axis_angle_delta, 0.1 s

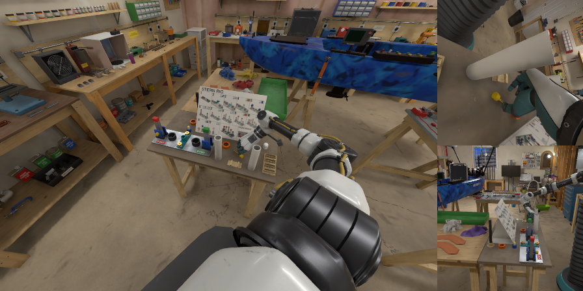R 367 -517 918, 39 0 -92, 0 100 0, 18, tips 15 23 124, 15 70 125, 7 43 74, -10 40 66, -21 39 59. Base. Head -41 47. Camera 51 -59 1546, 51 -45 -73, -66 -75 0

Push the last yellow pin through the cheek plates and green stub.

position: 0.0 -0.1 -0.9; gripper: 1.8; thumb: 0.0 0.0 0.0; index: 0.0 0.0 0.0; middle: 0.0 0.0 0.0; ring: 0.0 0.0 0.0; little: 0.0 0.0 0.0
base: 0.0 0.0 0.0
head: 0.2 0.0
